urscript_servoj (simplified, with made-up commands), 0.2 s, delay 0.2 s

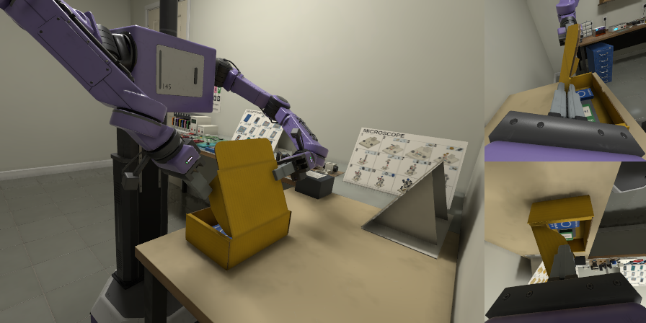R joints 124 53 22 106 -8 -34 -93, 488 -216 902, 15 63 -76, -99 9 -11, 0. L joints 62 30 92 66 2 -64 63, 547 -14 916, -8 -98 -16, -89 15 -44, 7. Torso joints 784. Base. Camera 857 -580 1106, -58 78 -25, 78 62 9
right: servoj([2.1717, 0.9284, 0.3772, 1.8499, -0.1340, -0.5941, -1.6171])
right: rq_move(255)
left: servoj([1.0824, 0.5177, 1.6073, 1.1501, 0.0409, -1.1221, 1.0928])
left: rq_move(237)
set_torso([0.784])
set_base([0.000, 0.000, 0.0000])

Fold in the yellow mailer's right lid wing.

right: servoj([2.1223, 0.9809, 0.3670, 1.9233, -0.2260, -0.4286, -1.7294])
left: servoj([0.9791, 0.5918, 1.6653, 1.2859, -0.0343, -1.0055, 0.7401])
left: rq_move(254)
set_base([0.000, 0.000, 0.0001])
